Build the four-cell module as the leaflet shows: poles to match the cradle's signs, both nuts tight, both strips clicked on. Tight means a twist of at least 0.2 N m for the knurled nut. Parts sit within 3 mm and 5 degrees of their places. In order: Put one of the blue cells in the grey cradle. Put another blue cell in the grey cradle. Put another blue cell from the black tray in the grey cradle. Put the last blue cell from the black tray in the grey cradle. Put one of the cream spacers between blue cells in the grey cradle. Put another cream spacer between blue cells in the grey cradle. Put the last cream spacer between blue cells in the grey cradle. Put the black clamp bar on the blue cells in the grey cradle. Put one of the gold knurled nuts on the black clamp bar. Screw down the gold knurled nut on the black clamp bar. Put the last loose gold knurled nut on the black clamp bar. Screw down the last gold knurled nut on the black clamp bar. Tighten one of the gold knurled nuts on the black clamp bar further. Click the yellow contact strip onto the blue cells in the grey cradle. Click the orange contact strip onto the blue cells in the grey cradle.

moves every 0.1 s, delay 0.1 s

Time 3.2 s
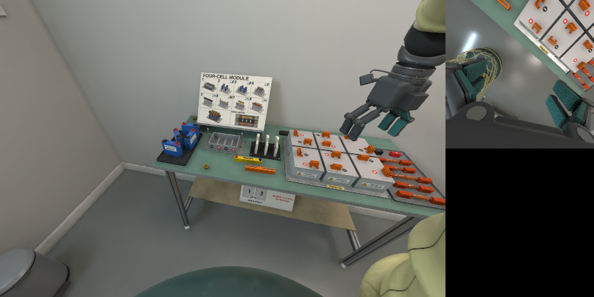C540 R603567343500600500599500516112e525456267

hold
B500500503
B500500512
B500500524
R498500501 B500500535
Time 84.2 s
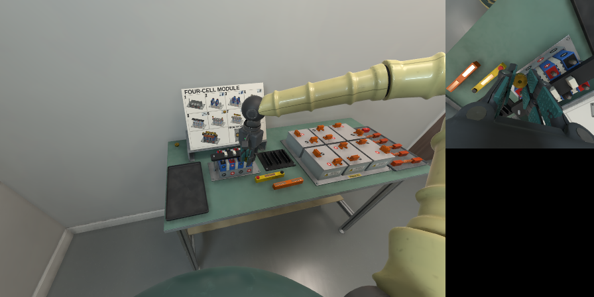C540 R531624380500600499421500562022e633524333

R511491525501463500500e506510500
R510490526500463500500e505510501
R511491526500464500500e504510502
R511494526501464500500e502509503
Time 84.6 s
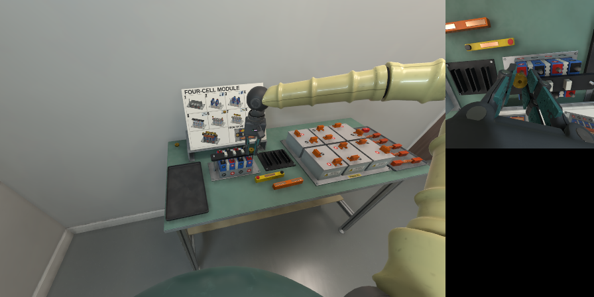C540 R536620391500600499400500510022e636529333

R510499524501465500500e501510504
R507506517500475500500e500510505
R504513508500487500500e500509504
R501511502501495500500e500505502
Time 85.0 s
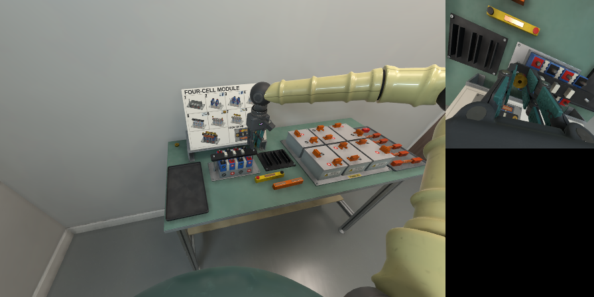C540 R540621400500600499405500467022e636533334

Re500502501
hold
hold
R501502501
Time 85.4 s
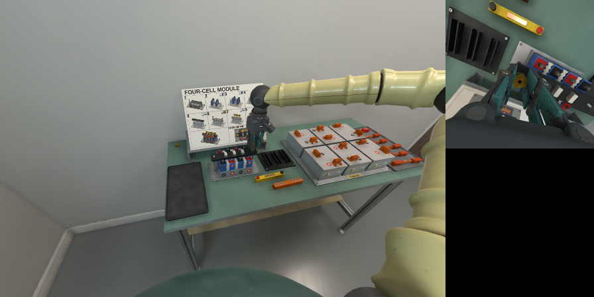C540 R540623400500600500406500465022e637535335

R502505501
R501506500
R500507499
R500507499
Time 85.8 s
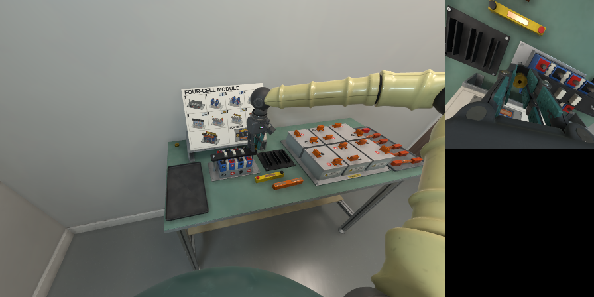C540 R541626400500600500406500465022e637535335

R500506500
hold
hold
R500501500501522500500e500498499
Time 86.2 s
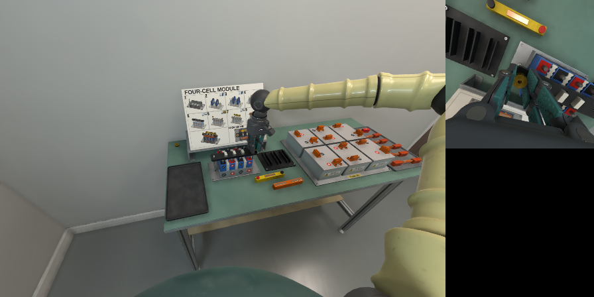C540 R541628400500600500406500465022e637536336

R500501500501544500500
R500501500501551500500e495490499
R500501500501552500500
R500501500501552500500e495490499
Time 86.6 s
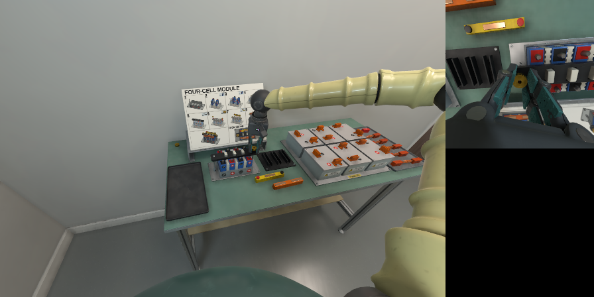C540 R541627400500600500403499525022e636533335

R500501500500552500500
R500501500500552500500e493489500
R500501500501552499500
R500501500500552499500e493488499
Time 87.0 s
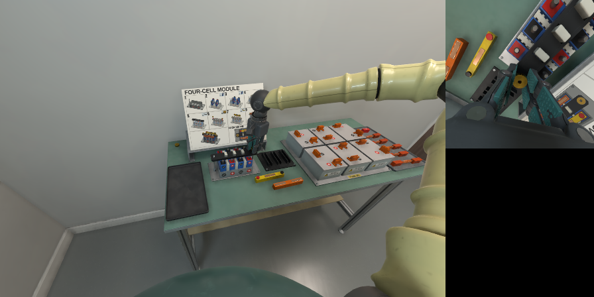C540 R541628400500600500450500587022e633529335

R500501500500552500500
R500501500501551500500e491487499
R500501500500551499500
R500501500500552499500e489486499
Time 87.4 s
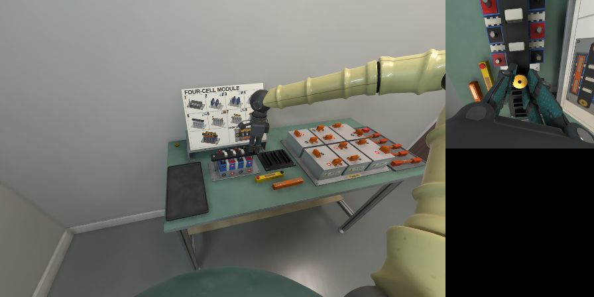C540 R541628400500600500527500596022e630523334

R500501500500552499500
R500501500500552499500e487483499
R500501500500553499500
R500501500500554499500e485481498
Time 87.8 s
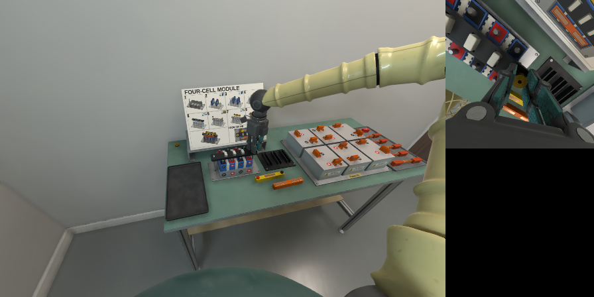C540 R541628401500600499588500548022e625516334

R501502500500554499500
R501502500500554499500e481479497
R501502499500554499500
R501502499500555499500e477477496
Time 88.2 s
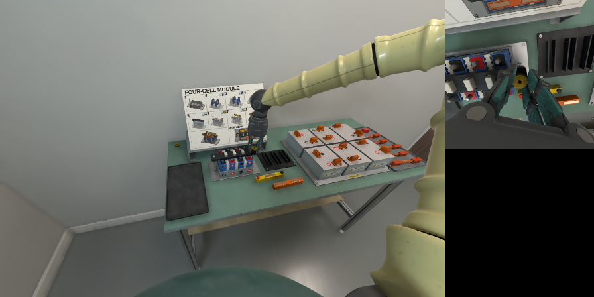C540 R541628401499600499595500469022e618508332

R501502499500555499500
R502502499500554499500e471477496
R502502499500554499500
R502502499500554499500e465477495
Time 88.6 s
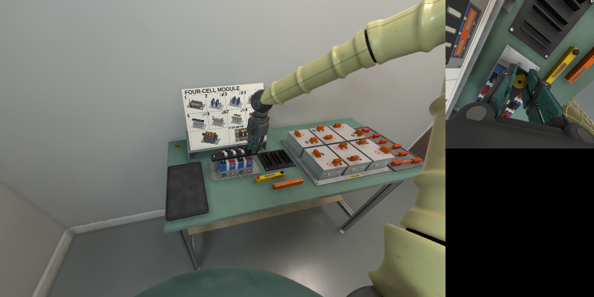C540 R541628401499600500541500409022e607497330

R502502499500555499500
R502502499499554499500e460478495
R502502499499554499500e458480496
R502502499499546498500e463484496
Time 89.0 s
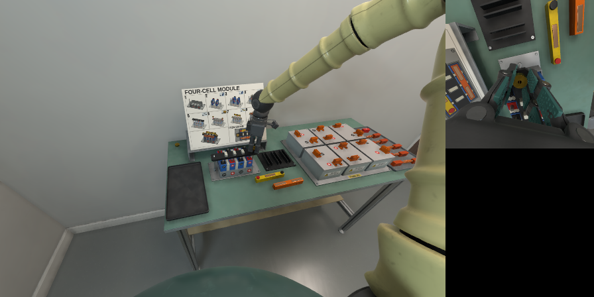C540 R541627401498600500460500408022e592487328

R502501499499525498500
hold
R502501499
hold
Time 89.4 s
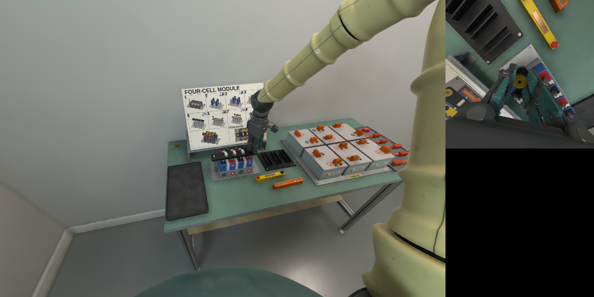C540 R541627401499600500433499426022e582483326

R502502499500499499515
R502502499500499499511
hold
hold
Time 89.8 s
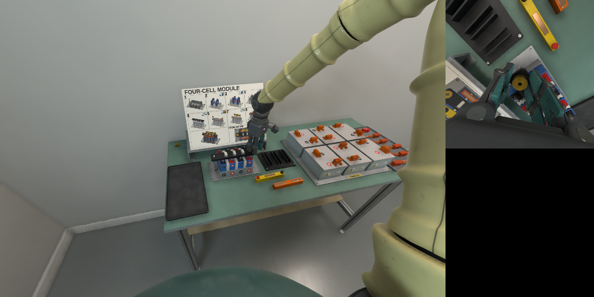C540 R541628400499600500433500426033e582483327

R498499500500491500500
R498499500500470500500e523510504
R500500500499453500500
R501501500499446500500e541521506
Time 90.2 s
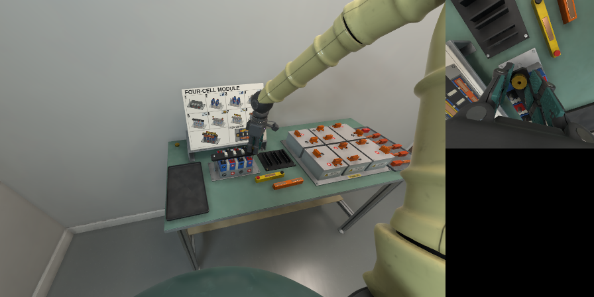C540 R541628400499600500458500409033e586485327

R499501500500445500500
R499500500500446500500e537524506
R499499499499446500500
R500500500499446501500e532525505
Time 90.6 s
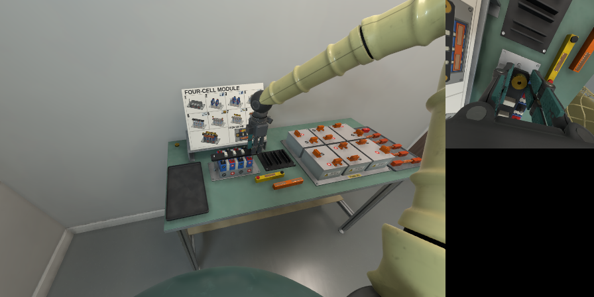C540 R541628400500600500539500408033e603495330

R500501500500447501500e529525505
R500500499500446500500e527524504
R499499499500446500500
R499500500500446500500e520522504
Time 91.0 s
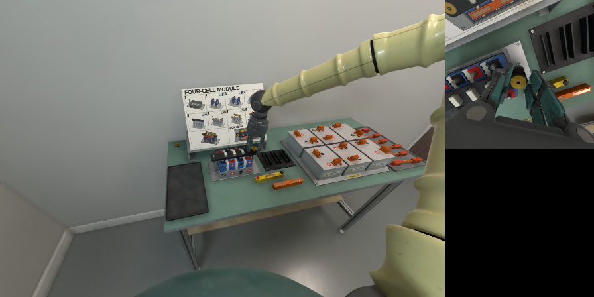C540 R541628400500600499594500466033e615505332

R499500500500446500500
R499500500500446500500e516521503
R499500500499446500500
R499500500499447500500e513519503
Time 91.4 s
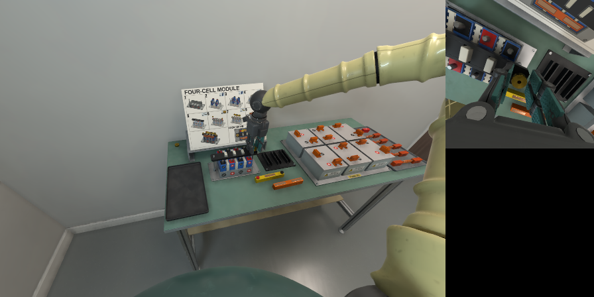C540 R541628400501600500588500547033e623514333

R499500500500448500500
R499500499500449500500e512516502
R499500499500449500500
R499500500500448500500e510515501
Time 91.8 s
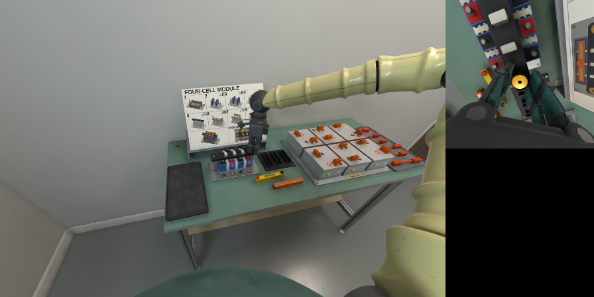C540 R541628400501600500529500596033e629522334

R500500500500449500500
R500500500500449500500e508514501
R499499500500448500500
R499500500499448500500e508513501
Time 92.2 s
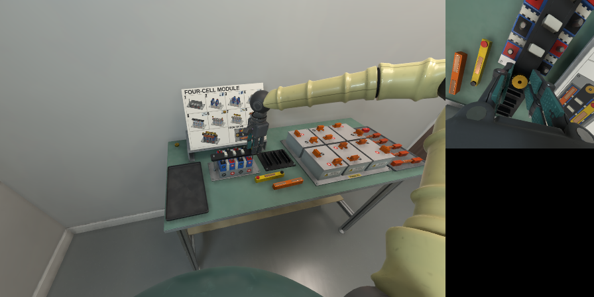C540 R541628400500600501452500588033e632528335

R499500500499448500500
R500500500500449500500e506512501
R500499500500449500500
R499500499500449500500e505511501
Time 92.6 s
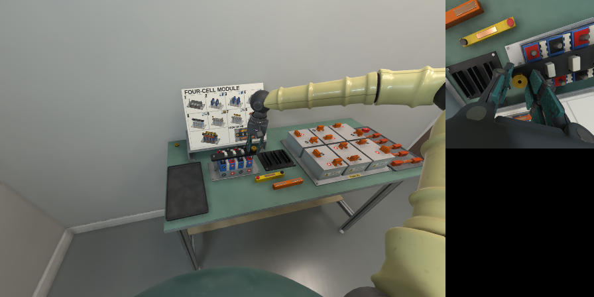C540 R541628400500600501404500528033e635533335

R499500500500448500500
R499500500500462500500
R500500500500483500500
hold
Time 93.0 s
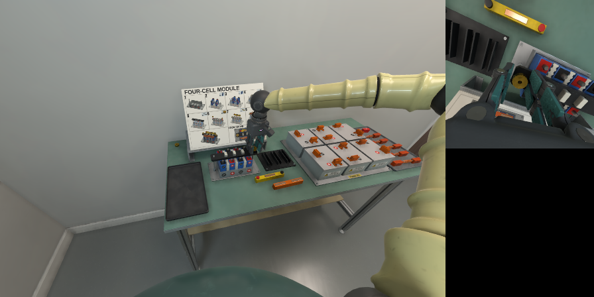C540 R541628400500600501406500466033e637536336

hold
R499499499500501500467
hold
R499499500500500500500
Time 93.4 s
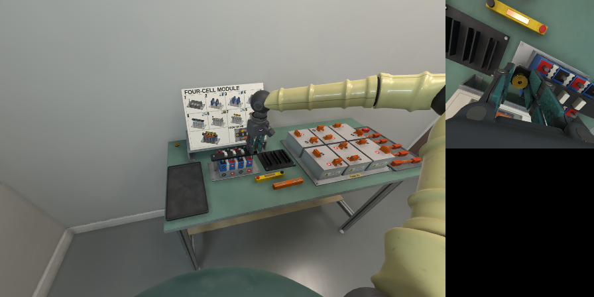C540 R541628400500600500406500465024e637536336

hold
hold
R500500500500514500500e501501500
R500500500500535500500
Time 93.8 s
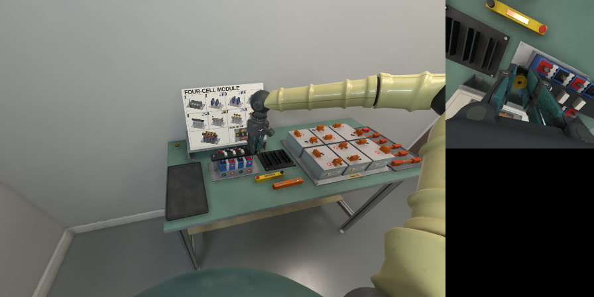C540 R541628400500600500405500468022e637536336

R500500500500547500500e496492499
R499500500500551500500
R500500500500552500500e496491499
R500500500501552500500
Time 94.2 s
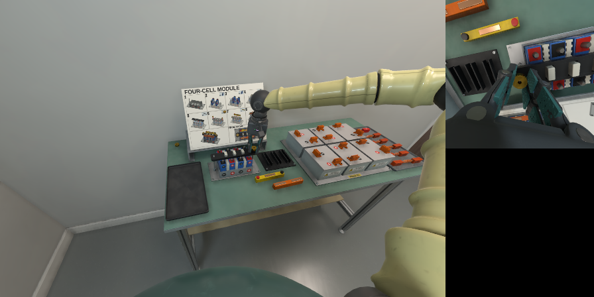C540 R541628400500600500407500537022e635533335

R500500500501551500500e495489499
R500500500500551500500
R500500500500552500500e493489499
R500500500501552500500
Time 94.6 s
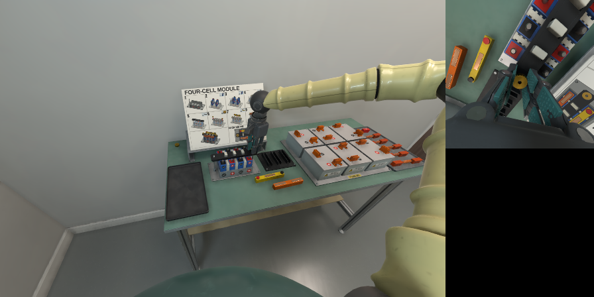C540 R541628400500600500461500592022e633529335

R501500500501552500500e493487498
R500500500501552499500e492487499
R500500500500551499500
R501500500500552500500e490485498
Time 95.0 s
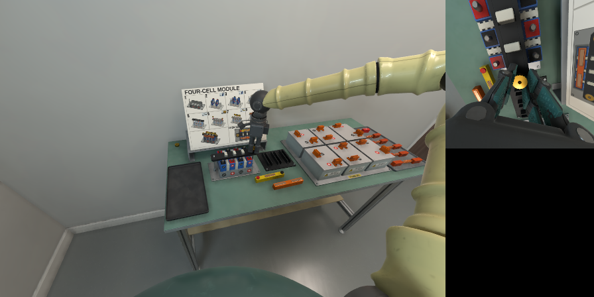C540 R541628400500600500538500593022e629523335

R501500500501552499500e490484497
R501500500501553499500
R501500500500554499500e486481497
R501500500500554499500
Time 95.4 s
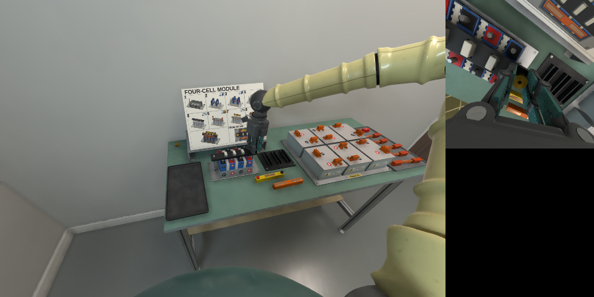C540 R541628400500600499593500537022e625516334

R501500499501554499500e484480497
R501500499500554499500
R501500499500554499500e479477496
R501500499500554499500
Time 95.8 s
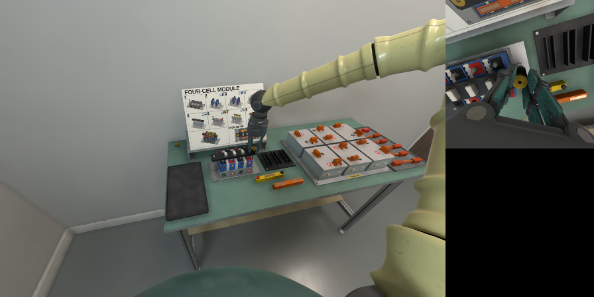C540 R541628400499600499590500457022e618508332

R502500499500554499500e473476496
R502500499500555499500e471476496
R502500499500555499500
R502500499500554499500e464476495
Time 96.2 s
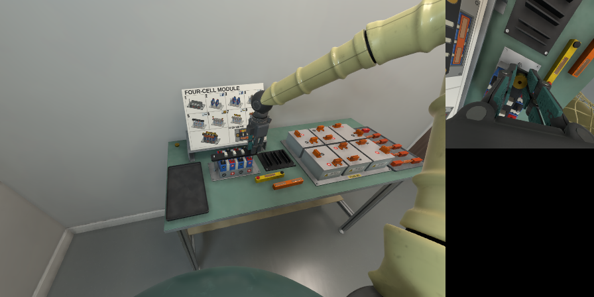C540 R541628400498600500529500404022e607498330

R502500499500554499500
R502500499499554499500e459478494
R502500499499552498500e459481495
R502500499499534498500
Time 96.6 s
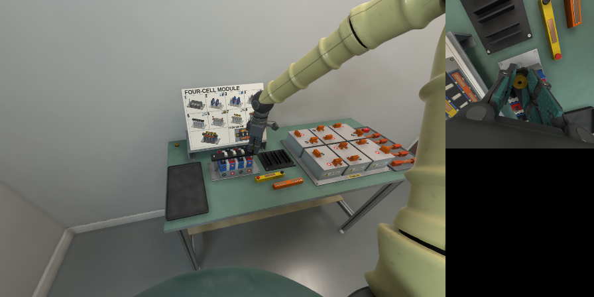C540 R541628401498600500450499414022e591487328

hold
R502500499500502499500
hold
hold
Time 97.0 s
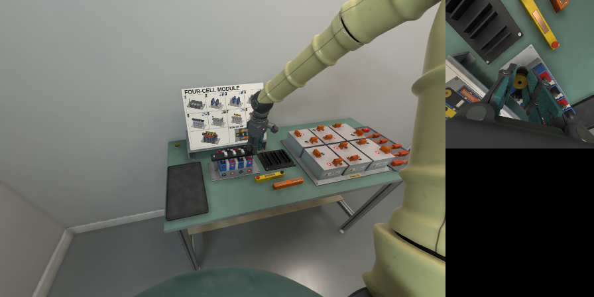C540 R541628400499600500433499426022e584484327

R502500499500499499515
R502500499500499499511
hold
hold
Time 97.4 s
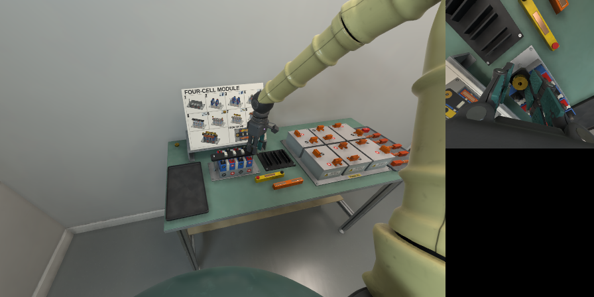C540 R541628400499600500433500426033e584484327

R499500500500497500500
R499500500499479500500e517508503
R499500500499458500500e533516505
R500500500500447500500e539520506
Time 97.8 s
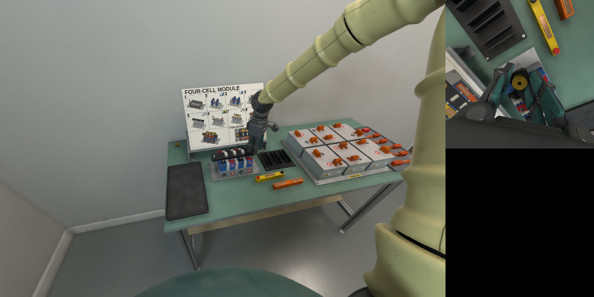C540 R541628400499600500451499413033e587485328

R500500500500445500500e539522506
R498499500500446500500
R499500500500446500500e533525505
R499500500500446500500
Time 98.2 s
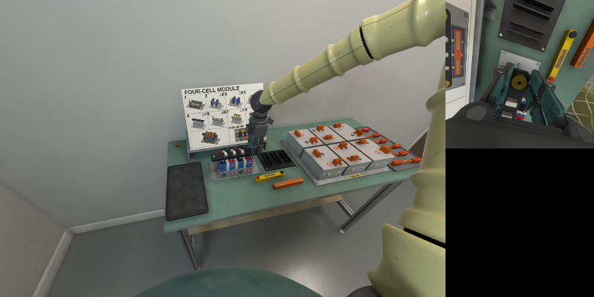C540 R541628400500600500532500405033e603495330

R500500499499447500500e529525505
R500500499499446500500
R500500500499446500500e524524504
R499500500500446500500
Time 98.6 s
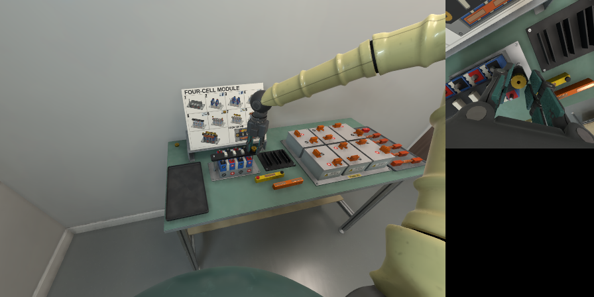C540 R541628400500600499591499459033e615505332

R499500500500446501500e518521503
R498499500499446500500e517521504
R499500500499446500500
R499500500500447500500e513517502
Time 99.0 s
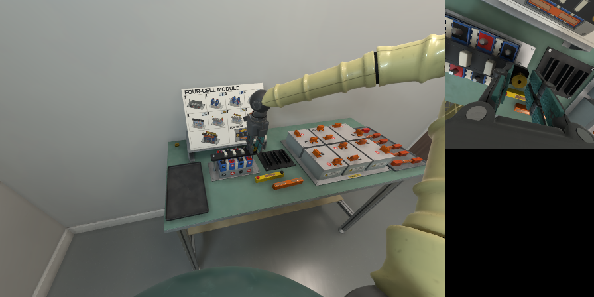C540 R541628400501600499592500539033e623515334

R499500499500448500500
R500500499500448500500e511516502
R500500500500448500500
R499500500500449500500e510515501
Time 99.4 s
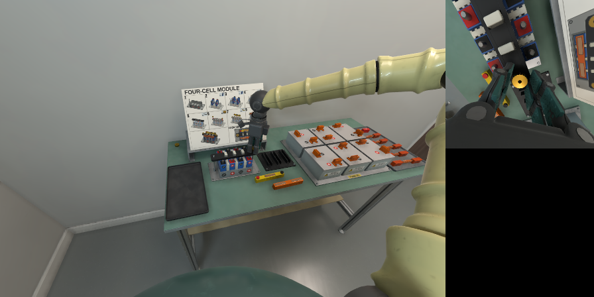C540 R541628400501600500536499593033e629522334

R499500500500449500500
R499500500499448500500e509514501
R500499500499448500500
R500500500500449500500e507512501
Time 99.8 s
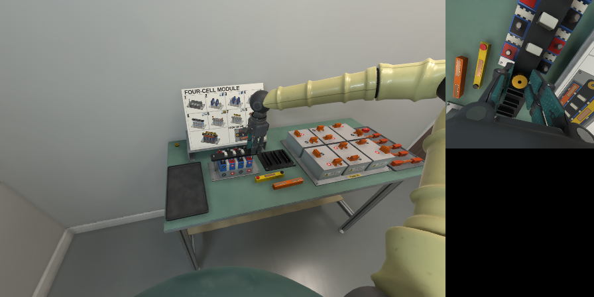C540 R541628400501600500459500591033e632528335

R499500499500449500500
R499500499500449500500e506512501
R499499500500449500500
R499500500499448500500e505511501
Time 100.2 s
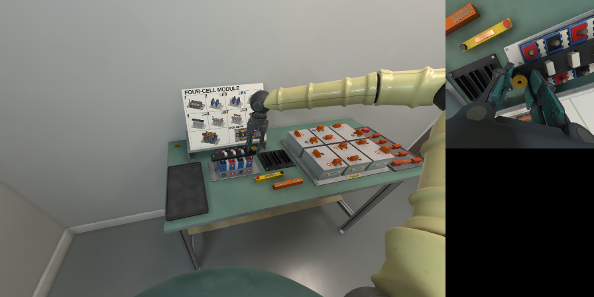C540 R541628400500600501407500536033e635533335

R499499500500448500500
R500500500500455500500e505510500
R500500500500475500500
hold
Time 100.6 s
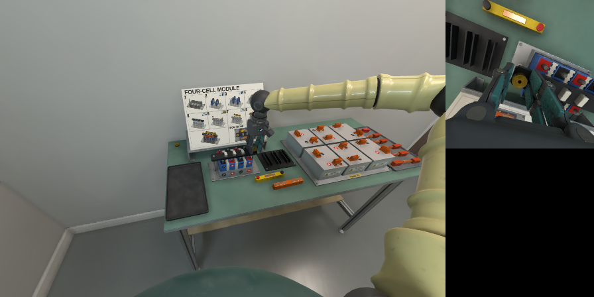C540 R541628400500600501406500467033e637537336

hold
R499499499500500500500
hold
R500500500500500500467
hold
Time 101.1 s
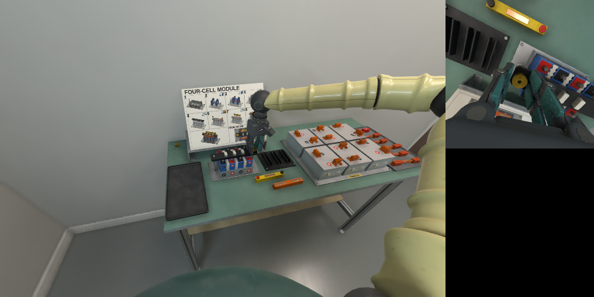C540 R541628400499600501406500465033e637538336

hold
hold
R500499500500507500500
R500499500500526500500
